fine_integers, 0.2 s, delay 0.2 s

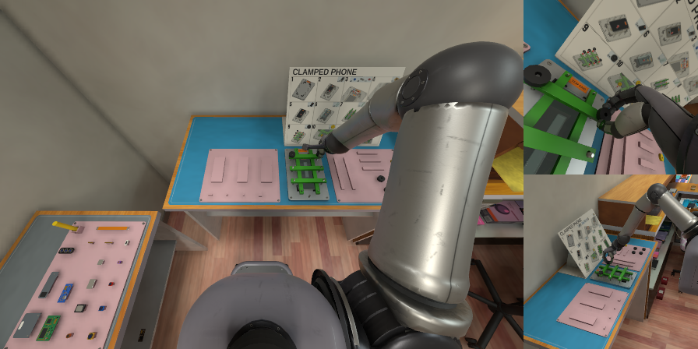R 542 -229 58, -1 1 -100, 96 -27 -1, 18, tips 12 25 104, 20 55 105, 5 54 105, -8 35 47. Base. Head 0 59. Camera 119 -2 602, 51 0 -86, 0 -100 0
54180,-22932,5755,-24944,-18903,72,1757,1170,2460,10402,2010,5543,10516,542,5412,10463,-850,3540,4707,0,0,0,17,10292

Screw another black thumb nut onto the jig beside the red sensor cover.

54283,-22816,5848,-21996,-22427,56,2334,992,2048,10416,2028,5771,10521,546,5758,10511,-846,3510,4721,3,2,-2,11,10291
